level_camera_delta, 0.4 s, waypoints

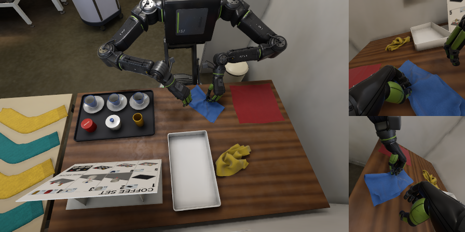R 48 723 464, 3 100 1, 93 -3 -37, 32, tips 15 23 124, 21 70 125, 4 70 125, -13 71 122, -28 72 109. L 203 776 500, -35 93 -13, -36 0 93, 0, tips 16 -42 123, 21 -57 125, 4 -55 124, -13 -51 122, -28 -53 109. Base. Camera 802, 1 90 44, 100 -1 0

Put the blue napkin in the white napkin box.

R569524467506521499502t500500500i500501500m500501500r500500500l500501500 L500500500t501486494i500510496m500504498r500500500l500500500 B500500500
